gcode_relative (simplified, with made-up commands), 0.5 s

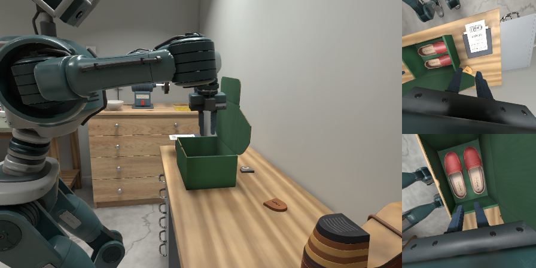R 469 -80 182, 6 6 -100, 99 -14 5, 25. L 526 192 270, 2 -7 -100, 55 84 -5, 30. Base. Camera 176 -849 387, 32 91 -25, 95 -32 3

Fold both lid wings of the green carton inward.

T1 G91 G1 X2.8 Y-77.4 Z75.2 A7.9 B0.4 C1.1 S31.4
T2 G91 G1 X23.9 Y-16.6 Z5.0 A-2.1 B-2.4 C-20.3 S30.3
